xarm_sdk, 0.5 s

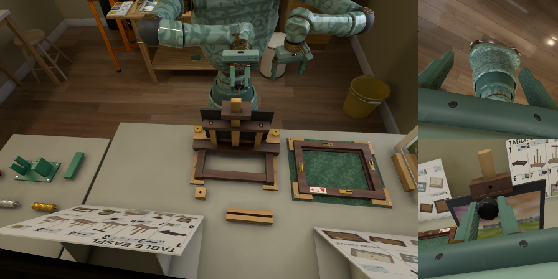R 590 -103 1122, 96 -24 -17, -24 -97 0, 28. L 399 137 964, 0 0 -100, -1 -100 0, 97. Base. Camera 1097 -232 1584, -58 2 -81, 15 99 -8
right.set_servo_cartesian([590.1, -103.4, 1122.0, -179.8, -80.3, -14.3])
right.set_gripper_position(218)
left.set_servo_cartesian([398.5, 136.9, 964.1, 179.9, 0.1, -0.8])
left.set_gripper_position(751)
base.move(0.0, 0.0, 0.0)

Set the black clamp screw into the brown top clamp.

right.set_servo_cartesian([597.8, -107.6, 1123.2, -180.0, -80.3, -14.7])
right.set_gripper_position(3)
left.set_servo_cartesian([398.4, 137.0, 964.1, 179.9, 0.1, -0.8])
base.move(-0.1, 0.2, 0.0)
